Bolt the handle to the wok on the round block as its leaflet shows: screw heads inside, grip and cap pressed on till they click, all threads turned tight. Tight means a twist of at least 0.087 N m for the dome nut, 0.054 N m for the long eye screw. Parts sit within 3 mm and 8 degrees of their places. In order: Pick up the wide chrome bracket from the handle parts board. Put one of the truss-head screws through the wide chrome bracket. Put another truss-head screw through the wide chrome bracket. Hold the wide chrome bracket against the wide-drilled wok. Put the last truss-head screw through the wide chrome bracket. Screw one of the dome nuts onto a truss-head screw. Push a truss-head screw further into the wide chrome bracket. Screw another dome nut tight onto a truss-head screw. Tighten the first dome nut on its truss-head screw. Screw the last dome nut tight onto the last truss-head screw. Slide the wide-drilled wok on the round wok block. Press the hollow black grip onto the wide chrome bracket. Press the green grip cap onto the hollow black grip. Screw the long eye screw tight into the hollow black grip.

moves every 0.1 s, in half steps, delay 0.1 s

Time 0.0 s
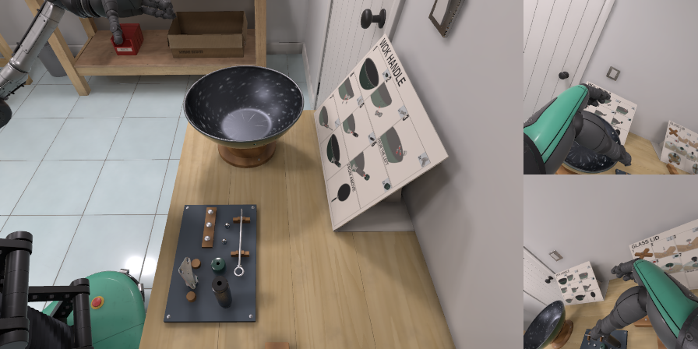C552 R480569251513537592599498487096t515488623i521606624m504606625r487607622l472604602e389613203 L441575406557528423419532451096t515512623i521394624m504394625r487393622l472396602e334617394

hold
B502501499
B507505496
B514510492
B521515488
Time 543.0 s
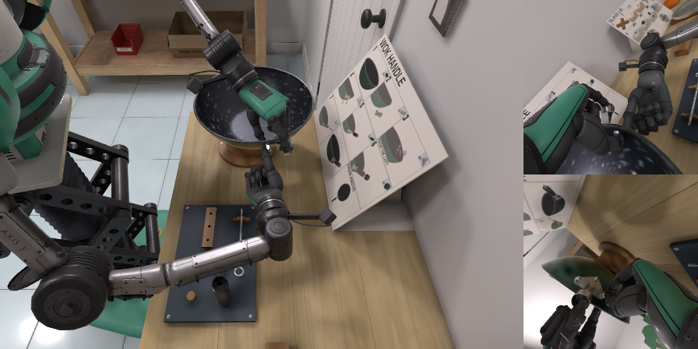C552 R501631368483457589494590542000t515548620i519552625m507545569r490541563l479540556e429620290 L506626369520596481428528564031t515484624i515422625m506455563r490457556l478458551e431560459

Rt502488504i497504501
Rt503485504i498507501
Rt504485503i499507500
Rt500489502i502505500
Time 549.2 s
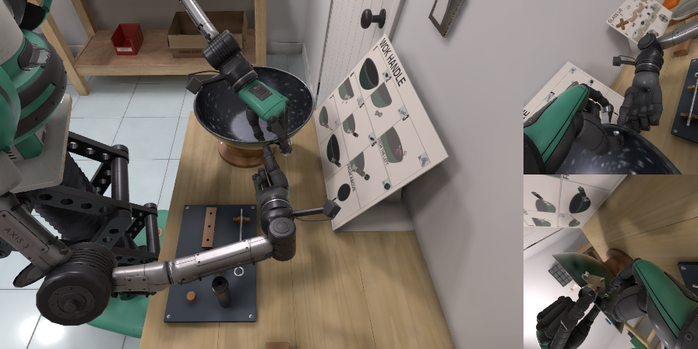C552 R503631368471461587519587545005t515533624i515561625m507543574r490540566l479539559e430621292 L506626369520596481429527564031t515485624i515422625m506455563r490457556l478458551e431560459

R500498500505508473500
R500498500504506480500
R500498500501504488500
hold
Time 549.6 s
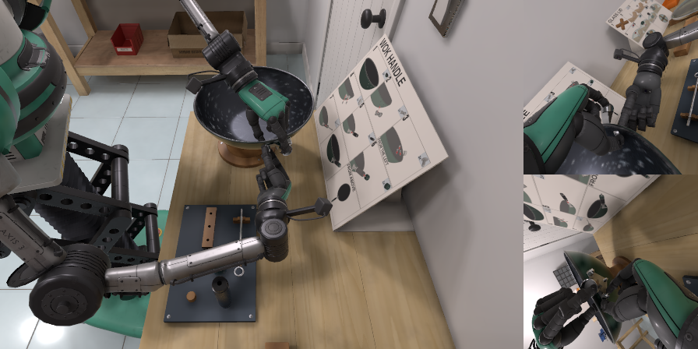C552 R503631368468465588539580546005t515533624i515561625m507543574r490540566l479539559e426623292 L506626369520596481429527564031t515485624i515422625m506455563r490457556l478458551e431560459

hold
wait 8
Rt500504500i501496500 Lt503483497
Rt500505500i501495500
Ri501495500
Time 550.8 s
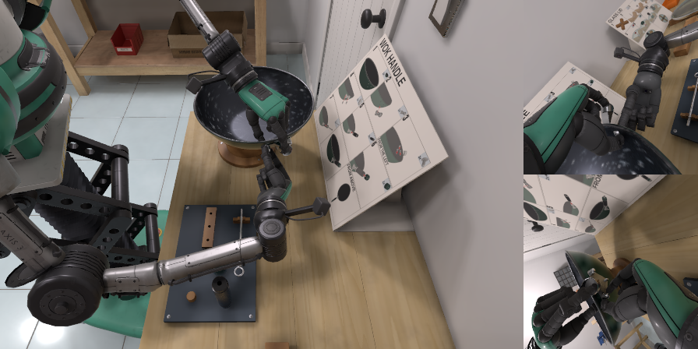C552 R503631368468466588540580545004t515533624i516561625m507543574r490540566l479539559e426623292 L506626369520596481429527564031t515485624i515422625m506455563r490457556l478458551e431560459

Rt500499500i500495500
Rt500505498i500496498
Rt501511496i501490496m500500498r500500498l500500498
Rt502517494i503486494m500500497r500500497
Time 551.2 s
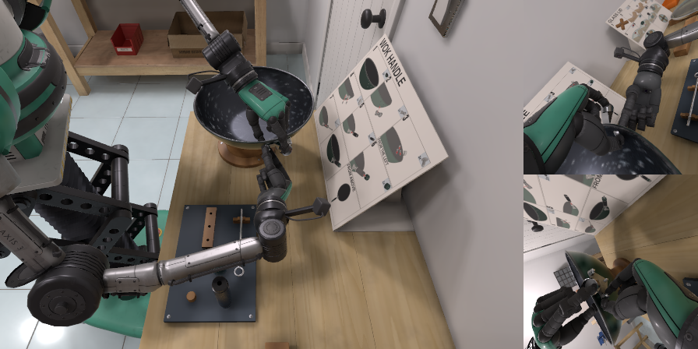C552 R503631368468466588540580545001t515534625i516557626m507543574r490540566l479539559e426623292 L506626369520596481429527565031t515485624i515422625m506455563r490457556l478458551e431560459

Rt502517494i503485494m500500497l501500497
R500500500m500500497r500500497
Rt501515495m500500497r500500497l501501498
Rm500500497l501500498
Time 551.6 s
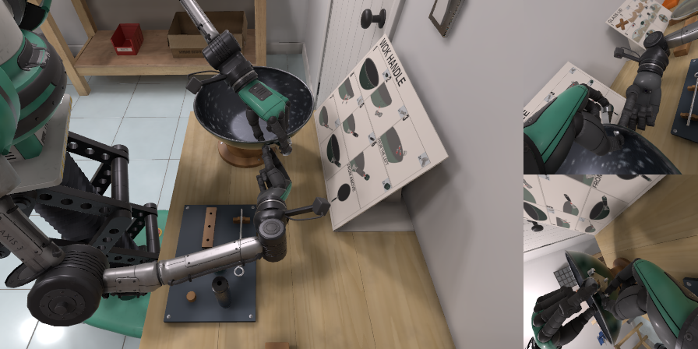C552 R503631368468466588540580545000t515536624i517556625m507543571r490540563l479539556e426623292 L506626369520596481429527565031t515485624i515422625m506455563r490457556l478458551e431560459

Rt502515495m500500497r500500497l500500498
hold
Rm500500497r500501497l500500498
Rt504521492i503480492m500500497l500501498
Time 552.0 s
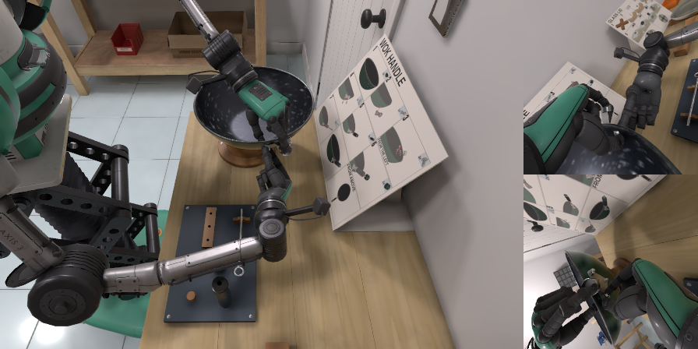C552 R503631368468466588540580545000t514536624i517556625m507543567r491540559l479540554e426623292 L506626369520596481429527565031t515485624i515422625m506455563r490457556l478458551e431560459

Rt504524490i503478490
Rt505525490m500501498r499501499l500501499
Ri505478489r499501499l500501499
hold
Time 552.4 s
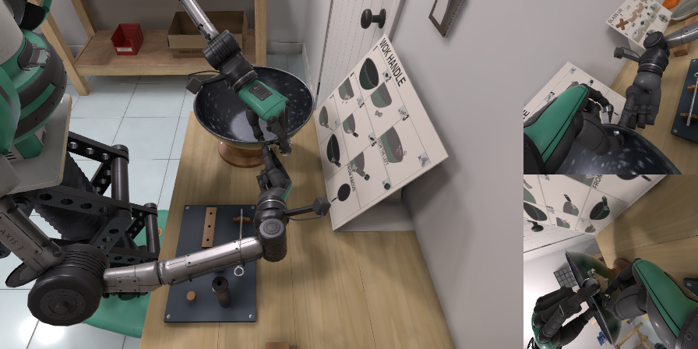C552 R503631368468466588540580545000t514537624i517555625m507544564r490541557l479541552e426623292 L506626369520596481429527565031t515485624i515422625m506455563r490457556l478458551e431560459

Rm500501499r500501499l500501499
hold
hold
R497500499501498511500
R497500499500496527500
